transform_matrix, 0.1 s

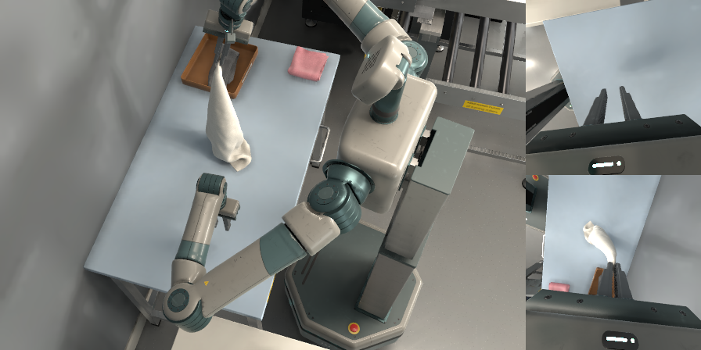R 583 -91 1306, 26 10 -96, 92 29 27, 6. L 414 273 991, 0 0 -100, 99 17 0, 30. Base. Camera -71 810 2609, 24 -41 -88, -89 -45 -4
right matrix: -0.303 0.918 0.256 0.583 0.953 0.287 0.099 -0.091 0.017 0.274 -0.962 1.306; gripper: 0.006
left matrix: -0.167 0.986 -0.001 0.414 0.986 0.167 0.000 0.273 0.000 -0.001 -1.000 0.991; gripper: 0.030
base: 0.000 0.000 0.000

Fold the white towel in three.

right matrix: -0.218 0.954 0.204 0.591 0.976 0.212 0.050 -0.144 0.004 0.210 -0.978 1.268; gripper: 0.007
left matrix: -0.167 0.986 0.000 0.414 0.986 0.167 0.001 0.273 0.001 0.000 -1.000 0.991
